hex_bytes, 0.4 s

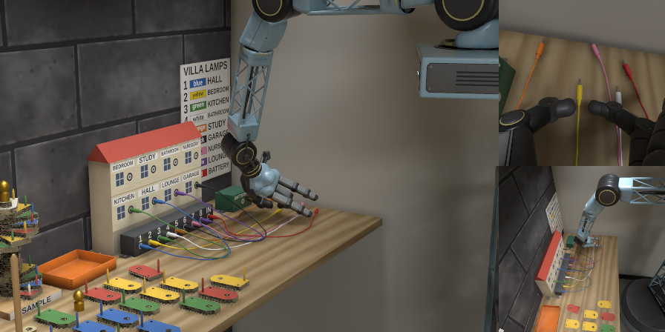R 82 682 2321, 40 76 51, 85 -11 -51, 17, tips 0 -21 158, 30 125 157, 0 19 160, -30 125 157. Base. Camera 709, 0 23 97, 100 0 0

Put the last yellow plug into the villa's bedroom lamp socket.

7E17EA8E8800800800E32800800800800800800800800800800800800800800800
